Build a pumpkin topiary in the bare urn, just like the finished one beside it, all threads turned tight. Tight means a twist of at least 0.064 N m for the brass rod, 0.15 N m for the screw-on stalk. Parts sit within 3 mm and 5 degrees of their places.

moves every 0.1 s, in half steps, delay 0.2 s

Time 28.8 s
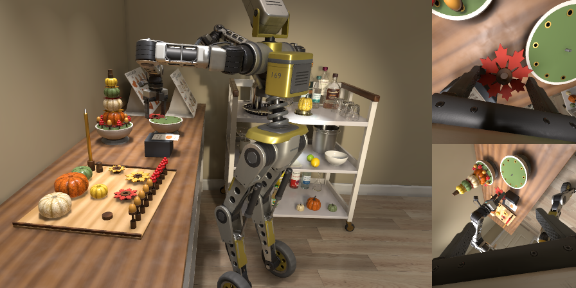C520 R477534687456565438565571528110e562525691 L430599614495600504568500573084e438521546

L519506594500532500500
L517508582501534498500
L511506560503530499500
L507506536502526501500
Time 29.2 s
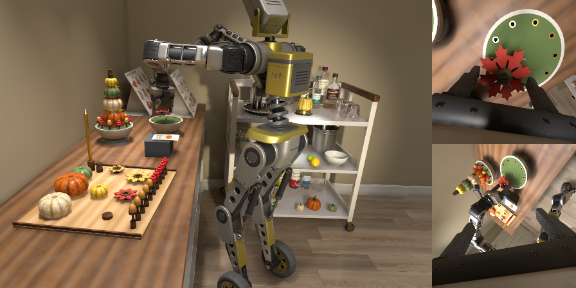C520 R477535687456565438565571528110e562525691 L435600636497600505583500556084e441524566

L503504518502518501500
L500506507500510500500
L499504502500506500500
hold
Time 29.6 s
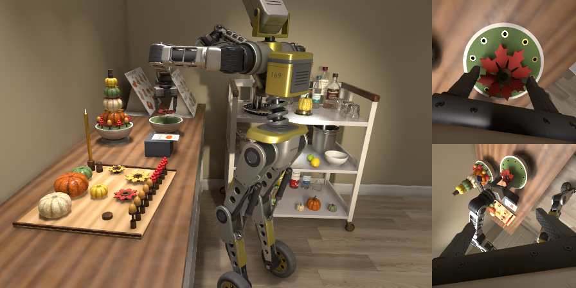C520 R477534687456565438565571528110e562525691 L436602643498600507591499541084e443526571

hold
hold
L501510498
L501522498
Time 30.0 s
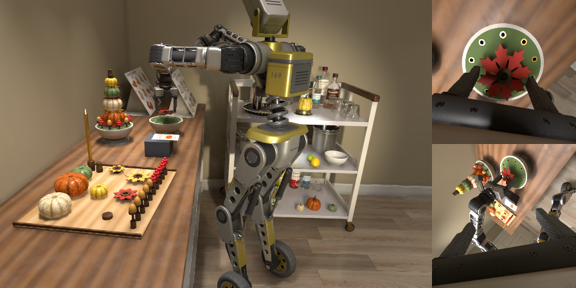C520 R477534687456565438565571528110e562525691 L436602643498600507592499539084e443526571

L500530496
L499530497
L500528500
L502522501
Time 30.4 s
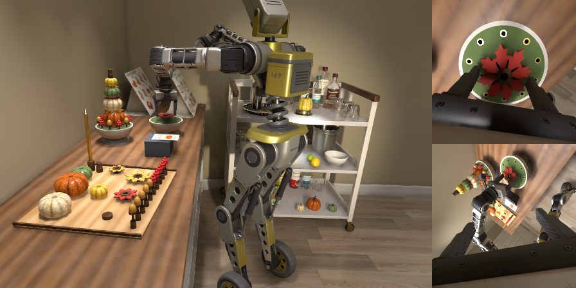C520 R477534687456565438565571528110e562525691 L436608643498600507592499539084e443529571

L500512500
hold
hold
L501500498500500500525
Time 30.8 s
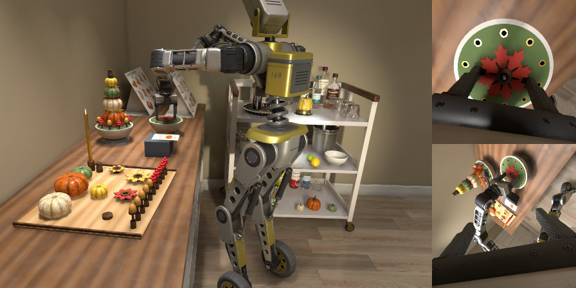C520 R477534687456565438565571528110e562525691 L436611643498600507592499539084e444531572

hold
hold
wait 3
L499484502
L499470495
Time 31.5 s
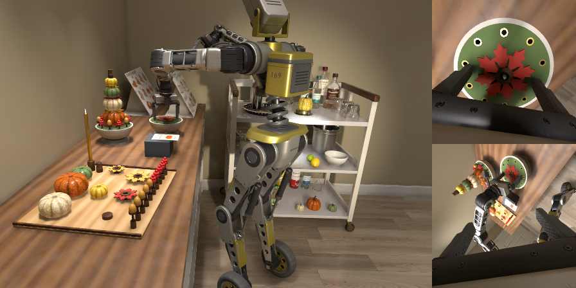C520 R477534687456565438565571528110e562525691 L436611643498600507592499539109e444531572

L495470465502498501500e483472458
L491476432e476470430
R498498499 L487484411502498501500e475474411
L486492401502496501500
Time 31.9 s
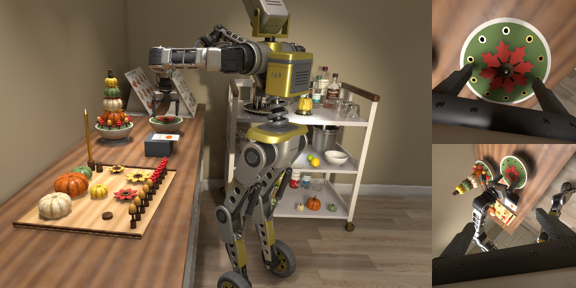C520 R478535687456565438565571528110e562525691 L435605637497600508592499540109e441526563

L485500399502496501500
L485500399
L486500397502498501500
L489502396
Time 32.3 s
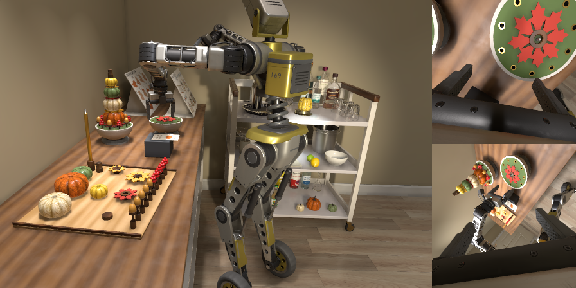C520 R477534687456565438565571528110e562525691 L432604616496600509591500542109e438523541

L493504396502498501500
L498502397502498501500
L504502398502496501500
L508504398502496501487
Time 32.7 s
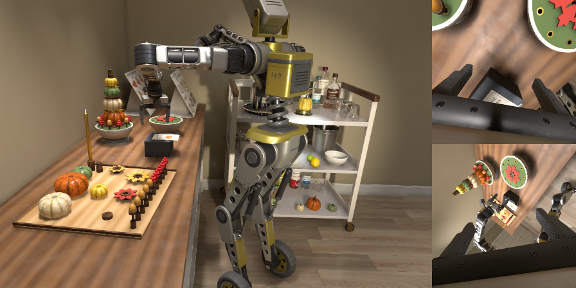C520 R477534687456565438565571528110e562525691 L430604593495599511590500543109e443524517

L513504399
L518502397502498501481
L525502399502496501500
L530502402502496501486
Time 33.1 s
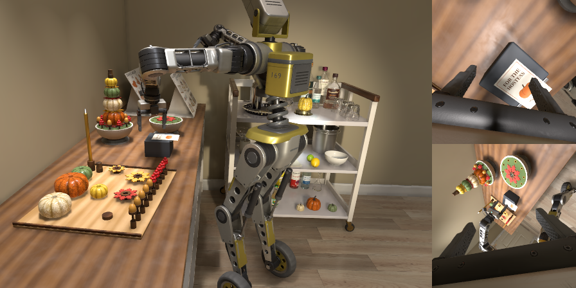C520 R477534687456565438565571528110e562525691 L432605570494599513589500545083e455526495

L535502405502496501500e597510425
L538502404502498501492e608512431
L541504406502498501500e609502444
L544504405500498500490e613494453
